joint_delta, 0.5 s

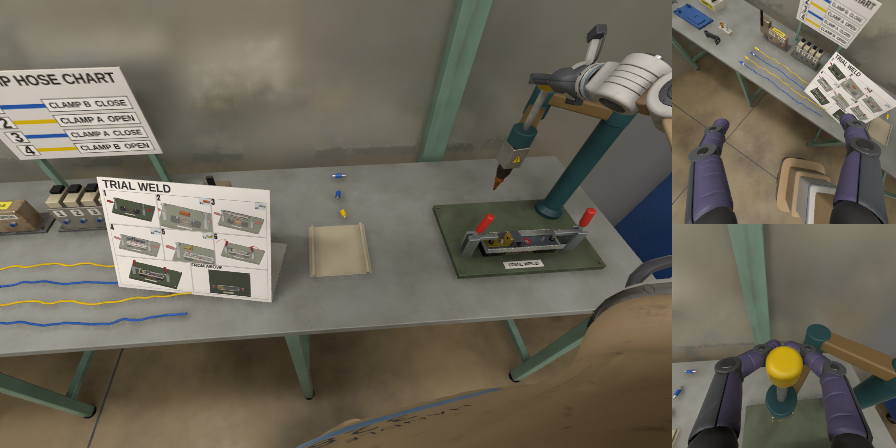R joints 4 60 30 79 -36 -30 150, 473 -758 1299, 79 -47 -39, -51 -86 0, 2, tips 0 -12 146, 0 7 145. L joints 46 116 -7 140 -67 14 -115, 324 444 1421, 68 0 -73, 20 -96 18, 126, tips 0 75 146, 0 -74 147. Torso joints 761. Base. Head -28 50. Camera 80 -36 1626, 57 -30 -77, -47 -88 0

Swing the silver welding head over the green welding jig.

R292467820510321642444504t500501500i500505502 L495499503499501498500500 E500500
